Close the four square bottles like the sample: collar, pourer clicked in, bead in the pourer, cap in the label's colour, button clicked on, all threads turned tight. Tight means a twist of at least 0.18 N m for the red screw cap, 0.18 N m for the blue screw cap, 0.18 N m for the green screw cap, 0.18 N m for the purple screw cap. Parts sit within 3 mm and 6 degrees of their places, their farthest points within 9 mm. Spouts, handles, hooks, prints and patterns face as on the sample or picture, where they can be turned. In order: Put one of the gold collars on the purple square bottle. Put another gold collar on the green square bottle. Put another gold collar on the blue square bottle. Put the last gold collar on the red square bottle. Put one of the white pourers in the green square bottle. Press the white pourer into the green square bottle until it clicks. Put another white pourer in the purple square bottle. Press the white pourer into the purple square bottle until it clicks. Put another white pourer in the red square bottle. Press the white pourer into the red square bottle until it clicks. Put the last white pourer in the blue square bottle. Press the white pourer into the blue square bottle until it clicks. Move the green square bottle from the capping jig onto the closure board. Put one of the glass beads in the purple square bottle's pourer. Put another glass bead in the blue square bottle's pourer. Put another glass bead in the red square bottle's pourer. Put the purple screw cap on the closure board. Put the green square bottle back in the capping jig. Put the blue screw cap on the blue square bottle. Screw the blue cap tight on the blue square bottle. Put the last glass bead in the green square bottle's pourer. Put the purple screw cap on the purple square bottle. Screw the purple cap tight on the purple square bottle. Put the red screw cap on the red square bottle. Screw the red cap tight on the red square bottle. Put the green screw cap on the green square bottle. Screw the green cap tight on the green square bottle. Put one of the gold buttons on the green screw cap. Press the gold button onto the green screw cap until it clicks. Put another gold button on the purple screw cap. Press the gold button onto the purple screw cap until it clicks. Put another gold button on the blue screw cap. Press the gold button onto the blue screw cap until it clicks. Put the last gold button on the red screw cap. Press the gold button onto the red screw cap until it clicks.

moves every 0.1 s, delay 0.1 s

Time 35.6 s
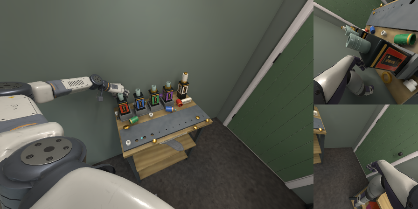C544 R645594250500600500553500585096t515488623i521606624m504606625r487607622l472604602e599490181 L435635408497592538403506478056t515489624i524418625m506418625r490460566l479461560e386558316 E532544

L500530500e508507509
L500519500501500500500
hold
hold
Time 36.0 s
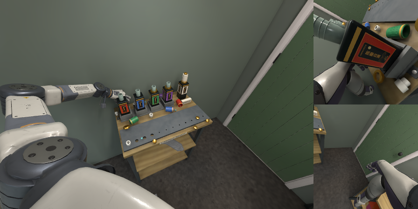C544 R645594250500600500553500585096t515488623i521606624m504606625r487607622l472604602e599490181 L434647408497592539403506478056t515489624i524418625m506418625r490460566l479461560e390563320 E532544

hold
hold
L501510500
L502520500
L502524500
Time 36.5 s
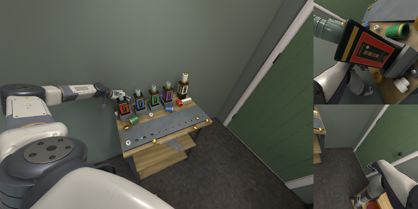C544 R645594250500600500553500585096t515488623i521606624m504606625r487607622l472604602e599490181 L434648408497592539403506478056t515489624i524418625m506418625r490460566l479461560e390563320 E532544

L501521500
L500515500
L499510500
hold
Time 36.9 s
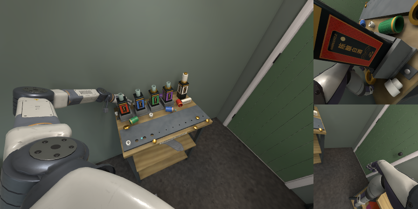C544 R645594250500600500553500585096t515488623i521606624m504606625r487607622l472604602e599490181 L435657408497592539403506478056t515489624i524418625m506418625r490460566l479461560e393568322 E532544

hold
L500501500
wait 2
Lt501495500i500505500m500505500
hold
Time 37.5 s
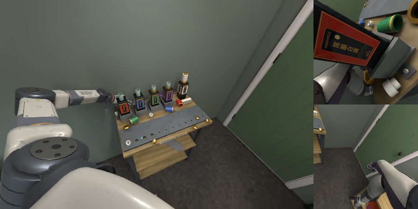C544 R645594250500600500553500585096t515488623i521606624m504606625r487607622l472604602e599490181 L435658408497592539403506478056t514489624i524418625m506418625r490460566l479461560e393568323 E532544

Lt501495500i500505500m500505500
Lt501495500i500505500m500505500
Li500505500m500505500
Lt501496500i500505500m500505500
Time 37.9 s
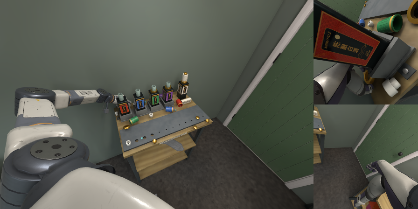C544 R645594250500600500553500585096t515488623i521606624m504606625r487607622l472604602e599490181 L435658408497592539403506478046t514485624i524424625m506424625r490460566l479461560e393568323 E532544

Lt501500500i500501500m500505500
Lm500505500
Lt500499500i500501500m500501500
Lt501494499i500503499m500501499r500500499l500500499
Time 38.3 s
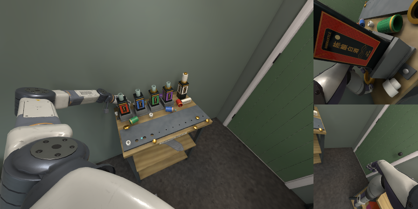C544 R645594250500600500553500585096t515488623i521606624m504606625r487607622l472604602e599490181 L435658408497592539403506478042t515484624i524425625m506430626r490460566l479461560e393568323 E532544

Lt501489499i500505499m500503499r500500497l500500498
Lt501487498i500506499m500505498l501500497
Lr500500497
Li499507499m500506498r500500497l501499497
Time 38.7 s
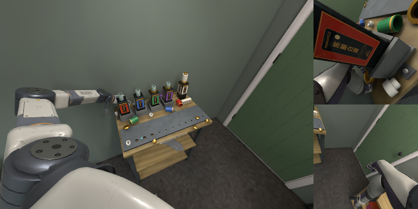C544 R645594250500600500553500585096t515488623i521606624m504606625r487607622l472604602e599490181 L435658408497592539403506478040t515482624i524426625m506429625r490460564l479461558e393568323 E532544

Lr500500497
Lr500500497l500500498
Lr500500497l500500498
L500499501
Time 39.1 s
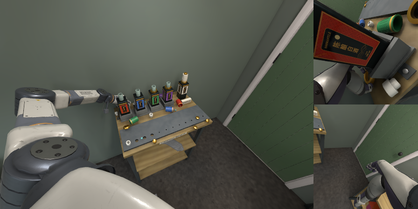C544 R645594250500600500553500585096t515488623i521606624m504606625r487607622l472604602e599490181 L435658408497592539403506478039t515482624i524426625m506430625r490460560l479461554e393568323 E532544

L500491501r500499498l500499498
L500478500t501490499i500506499m500504499
L500460500t501492499i500505499m500503499
L500447500r499499499l500499499
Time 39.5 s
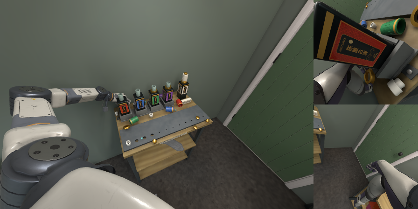C544 R645594250500600500553500585096t515488623i521606624m504606625r487607622l472604602e599490181 L435652408497592539403506478039t515482624i524426625m506430625r490460558l479460552e392566321 E532544

L500441500
L502440499r500499499
L511443497499498500500
L521446493499496500500
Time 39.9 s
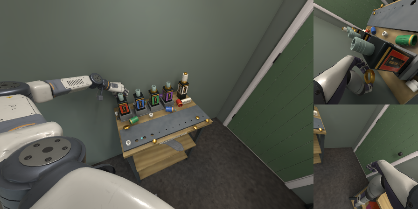C544 R645594250500600500553500585096t515488623i521606624m504606625r487607622l472604602e599490181 L435628408497592539403506478039t515483624i524426625m506430625r490459557l478459551e386558316 E532544

L531451489500495500500r500499500
L538456487500494500500
L543461486500493499500
L547465485500493499500
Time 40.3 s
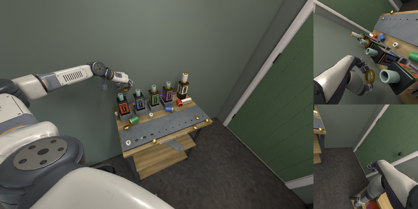C544 R645594250500600500553500585096t515488623i521606624m504606625r487607622l472604602e599490181 L449608403493592538405506470039t515483624i524426625m506430625r490458557l478459551e383555313 E532544

L545478484500495500500
L542489486500496500500
L527502491
L514510496500498499500
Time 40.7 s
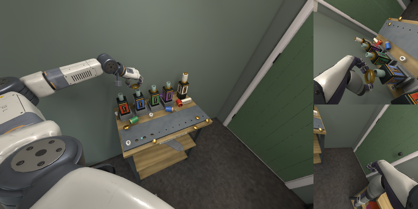C544 R645594250500600500553500585096t515488623i521606624m504606625r487607622l472604602e599490181 L467599397491592538407506464039t515483624i524426625m506430625r490458557l478459551e386556317 E532544

L503510498
hold
hold
hold
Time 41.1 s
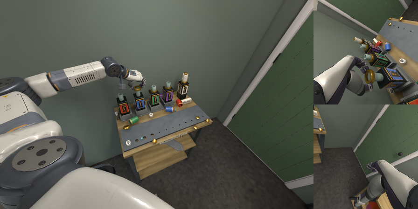C544 R645594250500600500553500585096t515488623i521606624m504606625r487607622l472604602e599490181 L468602396491592538408507462039t515483624i524426625m506430625r490458557l478459551e387557318 E532544

L500502500
L499504501
L499507501
L500507500
L500507500
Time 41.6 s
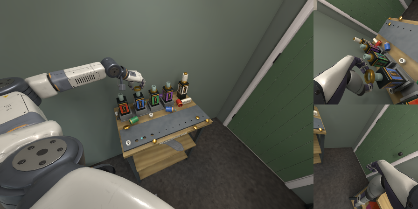C544 R645594250500600500553500585096t515488623i521606624m504606625r487607622l472604602e599490181 L468604396491592538408507462039t515483624i524426625m506430625r490458557l478459551e387557318 E532544

L500507500
L500513500
L500518500
L500520500
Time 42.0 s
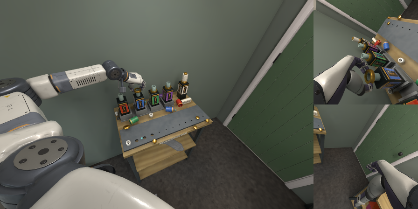C544 R645594250500600500553500585096t515488623i521606624m504606625r487607622l472604602e599490181 L468608396491592538408507463039t515483624i524426625m506430625r490458557l478459551e387557318 E532544

L500518500
L500512500
L500508500
hold
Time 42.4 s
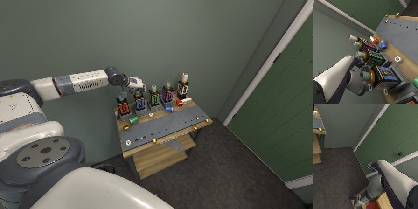C544 R645594250500600500553500585096t515488623i521606624m504606625r487607622l472604602e599490181 L468615396491592538408507462039t515483624i524426625m506430625r490458557l478459551e388558318 E532544

hold
hold
Lt501496500i499502500m500502500
Lt499500500i500501500m500501500
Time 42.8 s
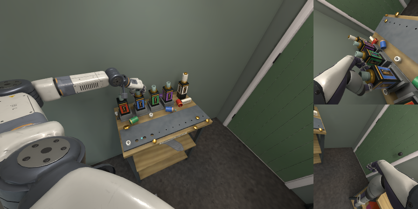C544 R645594250500600500553500585096t515488623i521606624m504606625r487607622l472604602e599490181 L468616396491592538408507463039t515483624i524426625m506430625r490458557l478459551e388558319 E532544

Lt500502500i500498500m500498500
Lt500504500i500496500m500495500
Lt500507500i500492500m500488500r500501502l500501501
Lt500505500r500500504l500501504
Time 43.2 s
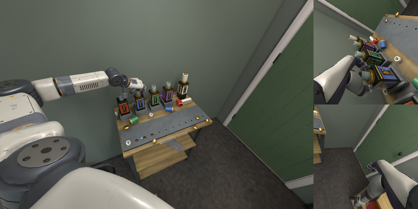C544 R645594250500600500553500585096t515488623i521606624m504606625r487607622l472604602e599490181 L468616396491592538408507462046t515486624i524423625m507426625r490458557l478459551e388558319 E532544

Lt500502500r500501503l500501503
Lr500503504l501501505
L500493500r500502504l501501504
L500481500l501501504
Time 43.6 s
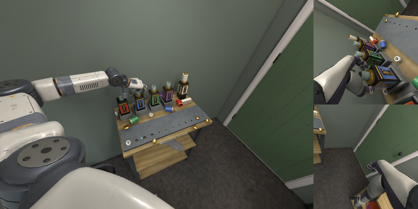C544 R645594250500600500553500585096t515488623i521606624m504606625r487607622l472604602e599490181 L468615396491592538408506462057t514490624i524418625m507418625r490460562l479461556e388558318 E532544

L501471496499496500500r500500502l500500502
L502467488498489498500r500500502
L502474478498481496500
L499488471497473495500r500499501
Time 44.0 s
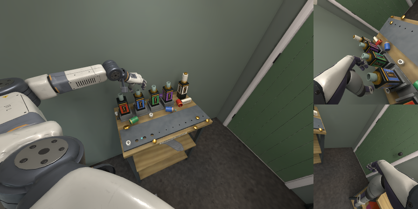C544 R645594250500600500553500585096t515488623i521606624m504606625r487607622l472604602e599490181 L469604393489593535412508453057t514489624i524417625m507417625r490461565l479461559e387557317 E532544

L496503469496468494500
L493511471495465493500
L491515474495463493500
L491516477496463493500
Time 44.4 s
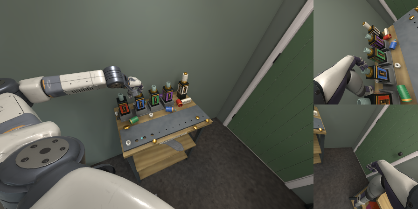C544 R645594250500600500553500585096t515488623i521606624m504606625r487607622l472604602e599490181 L466605381484596524443510419057t514489624i524417625m507417625r491460566l479461559e385555314 E532544

L491518479496463492500
L490519480495463492500
L489520482494463493500
L489520483495463493500e512508515
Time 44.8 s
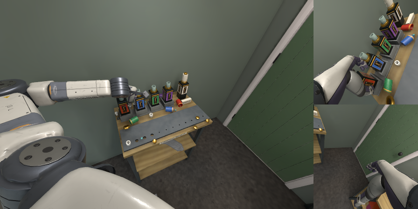C544 R645594250500600500553500585096t515488623i521606624m504606625r487607622l472604602e599490181 L462613371486599509493508401057t514489624i524417625m507417625r491460566l479461559e387557317 E532544

L489521484495463493500e511506513
L489521485495463493500
L488523486495464493500
L487525486495463493500
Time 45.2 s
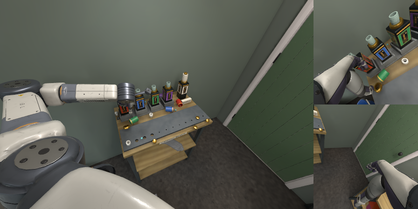C544 R645594250500600500553500585096t515488623i521606624m504606625r487607622l472604602e598490181 L457621364495600497544500410057t514489624i524417625m507417625r491460566l479461559e391560322 E532544

L486526487495463493500
L486527488495464493500
L484530491495464493500
L483532496495464493500
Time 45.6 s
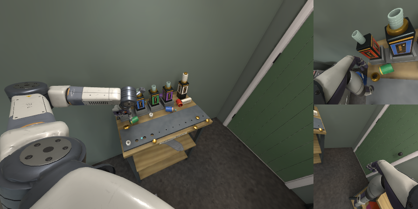C544 R645594250500600500553500585096t515488623i521606624m504606625r487607622l472604602e599490181 L452632359508599491583488445057t514489624i524417625m507417625r491460566l479461559e393563323 E532544

L485531500496468494500
L489525505497476496500
L493517506498485497500
hold
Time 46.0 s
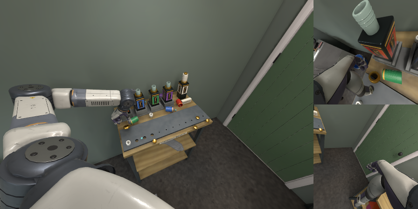C544 R645594250500600500553500585096t515488623i521606624m504606625r487607622l472604602e599490181 L447644359519598491596480483057t514489624i524417625m507417625r491460566l479461559e393565323 E532544

hold
L500499500
hold
L500502500500500500500
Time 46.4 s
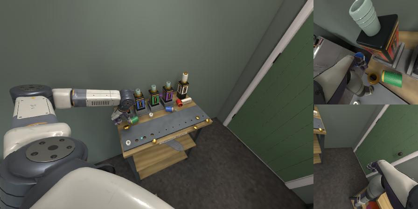C544 R645594250500600500553500585096t515488623i521606624m504606625r487607622l472604602e599490181 L447645360520598492597479486057t514489624i524417625m507417625r491460566l479461559e393566323 E532544

L501510500499498497500
L502519500498497495500
L503523499499498496500
L502521499
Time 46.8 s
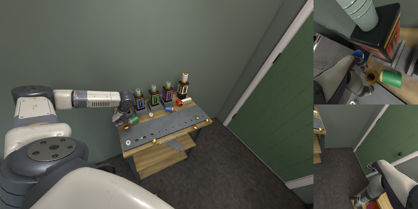C544 R645594250500600500553500585096t515488623i521606624m504606625r487607622l472604602e599490181 L447650360525596491596474489057t514489624i524417625m507417625r491460566l479461559e393566323 E532544

L501516499
L501510499
L501504500
hold
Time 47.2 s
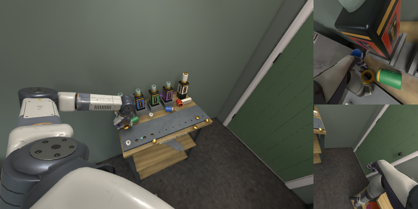C544 R645594250500600500553500585096t515488623i521606624m504606625r487607622l472604602e599490181 L448655359525596491596474489057t514489624i524418625m507417625r491460566l479461559e395569324 E532544

hold
Li499500500
hold
Lt501494500i500505500m500505500
hold
Li500505500m500505500
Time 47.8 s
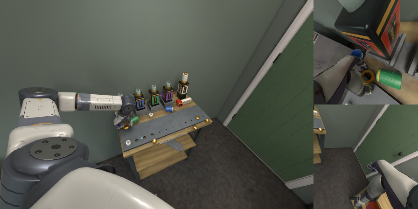C544 R645594250500600500553500585096t515488623i521606624m504606625r487607622l472604602e599490181 L448656359525596491596474489051t515486624i524420625m506420625r491460566l479461559e395569324 E532544

Lt500496500i500505500m500505500
L500500500t500496500m500505500
Li500505500m500505500
Lt500499500i500501500m500501500
Lt500494499i500502500m500502499r500500499l500500499
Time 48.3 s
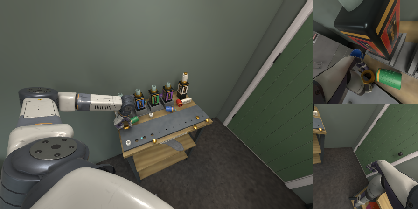C544 R645594250500600500553500585096t515488623i521606624m504606625r487607622l472604602e599490181 L448656359525596491596474489043t515483624i524426625m507425625r491460566l479461559e395569324 E532544

Lt500489498i499503499m500504498r500500497l500500497
Lt500488498i499504499l501500497
Lt501488498i499506499m500506499r500500497
Lr499500497l501499498
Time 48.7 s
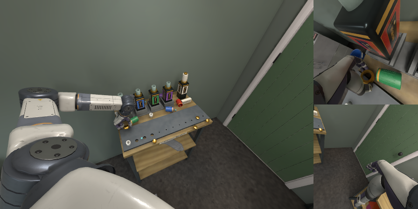C544 R645594250500600500553500585096t515488623i521606624m504606625r487607622l472604602e599490181 L448656359525596491596474489041t515482624i523425625m507425625r491460563l479461557e395569324 E532544

Ll500500498
Lr500500497l500500498
Ll500500498
L500498501r500499497l500499498
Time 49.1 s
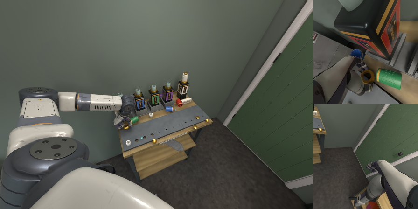C544 R645594250500600500553500585096t515488623i521606624m504606625r487607622l472604602e599490181 L448656359525596491596474489041t515482624i523426625m507425625r490460560l479460554e395569324 E532544

L499489502
L498476504501501500500
L500460504504507500500r500499499l500499499
L502446502508514500500
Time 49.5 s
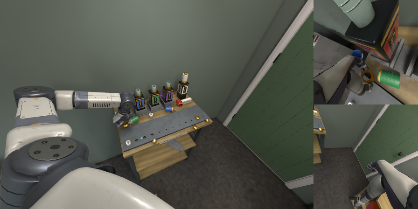C544 R645594250500600500553500585096t515488623i521606624m504606625r487607622l472604602e599490181 L448649360525596492596474487041t515482624i523426625m507425625r490459557l478459552e394567323 E532544

L503439502512522499500
L502437503516527499500r500499499l500499499
L501439507518530500500
L500440512519531500500
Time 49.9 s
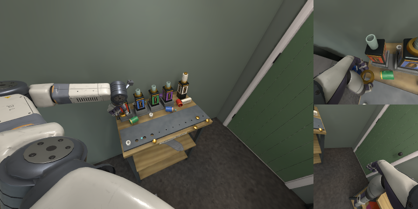C544 R645594250500600500553500585096t515488623i521606624m504606625r487607622l472604602e599490181 L448624362525597502586479453041t515482624i523426625m507425625r490458556l478458551e386558316 E532544

L496444522518532500500e478480463
L491453532517531500500
L486472540516527499500
L483491542513521499500
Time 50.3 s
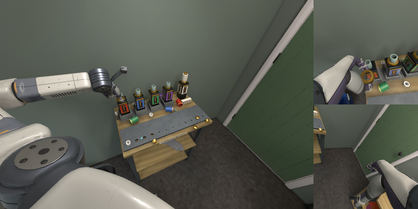C544 R645594250500600500553500585096t515488623i521606624m504606625r487607622l472604602e599490181 L446602373528595515556496417041t515482624i523426625m507425625r490458556l478458551e377549302 E532544

L486503534509514500500
L490506523505508500500
L496506510
hold
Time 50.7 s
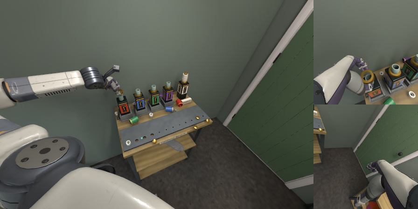C544 R645594250500600500553500585096t515488623i521606624m504606625r487607622l472604602e599490180 L442602385532593519540506408041t515482624i523426625m507425625r490458556l478458551e375547296 E532544

L500501500
hold
hold
hold
L500502501
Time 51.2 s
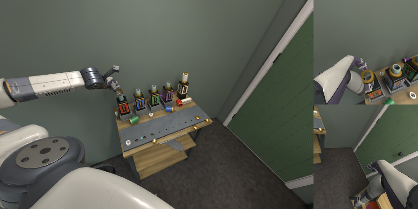C544 R645594250500600500553500585096t515488623i521606624m504606625r487607622l472604602e599490181 L441603385532593520540506408041t515482624i523426625m507425625r490458556l478458551e375547297 E532544

L501504500
L501505500
L501506500
L500506500
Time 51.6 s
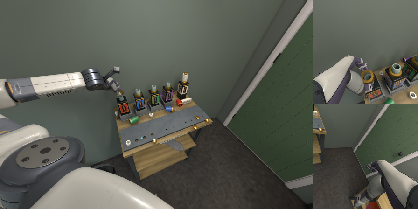C544 R645594250500600500553500585096t515488623i521606624m504606625r487607622l472604602e599490181 L442604386532593520540506409041t515482624i523426625m507425625r490458556l478458551e376547297 E532544

L500507500t500489498i500506499m499507498r499499500
L500512500
L500518500
L500520500
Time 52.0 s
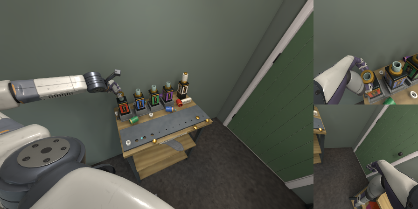C544 R645594250500600500553500585096t515488623i521606624m504606625r487607622l472604602e599490181 L442609386532593520540506409041t515482624i524426625m506426625r490457556l478458551e376547298 E532544

L500518500
L500512500
L500507500
L500503500
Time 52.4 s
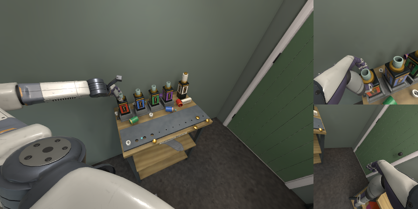C544 R645594250500600500553500585096t515488623i521606624m504606625r487607622l472604602e599490181 L442615386532593520540505408041t515482624i524426625m506426625r490457556l478458551e377548300 E532544

hold
L500502500500500500500
hold
hold
L500500501
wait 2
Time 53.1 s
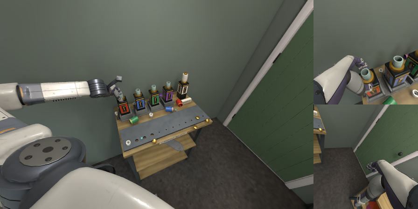C544 R645594250500600500553500585096t515488623i521606624m504606625r487607622l472604602e599490181 L442615386532593520540506408041t515482624i524426625m506426625r490457556l478458551e377548300 E532544

hold
Lt500490499i499504500m500505499
Lt500495500i500502500m500502500
Lt500501500i500499500m500499500
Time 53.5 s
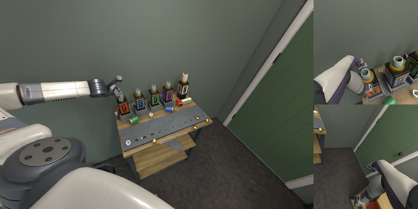C544 R645594250500600500553500585096t515488623i521606624m504606625r487607622l472604602e599490181 L442615386532593520540506409041t515482624i524426625m506426625r490457556l478458551e377548300 E532544

Lt500503500i500498500m500498500
Lt500504500i500496500m500496500
Lt500504500i500496500m500496500
Lt500502500
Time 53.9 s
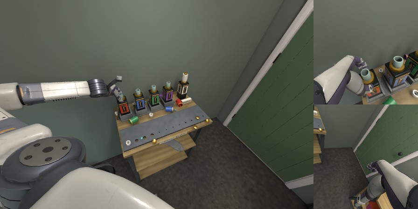C544 R645594250500600500553500585096t515488623i521606624m504606625r487607622l472604602e599490181 L442615386532593520540506409048t515486624i524423625m506423625r490457556l478458551e377548300 E532544

Lm500498500
Li500498500r500502503l501502503
L500493499m500499500r500501503l501503504
L500482499r500502506l500501503
L502470497500504501500r500500504l500501502
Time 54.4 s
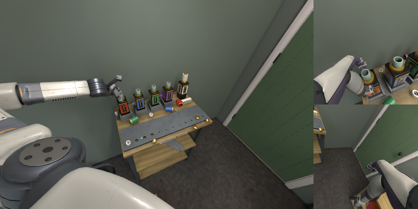C544 R645594250500600500553500585096t515488623i521606624m504606625r487607622l472604602e599490181 L442614386532593520540506409052t515487624i524420625m506420625r490458559l478460554e377548300 E532544

L506464493500508504500r500500502l500500502
L505472493500508504500r500500502
L503487496r500500502l501500502
Lr500500502
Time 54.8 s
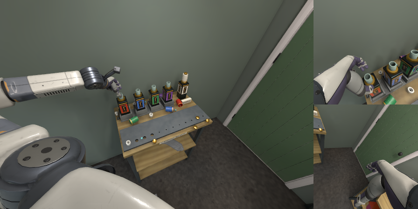C544 R645594250500600500553500585096t515488623i521606624m504606625r487607622l472604602e599490181 L443602384530594517532507405053t515487624i524420625m506420625r490459563l478460556e375546297 E532544

Lr500500502l501500502
hold
L503498502500504502500t500495500i500505500m500505500r500501501l500500502
L514492506499515507500r500501501
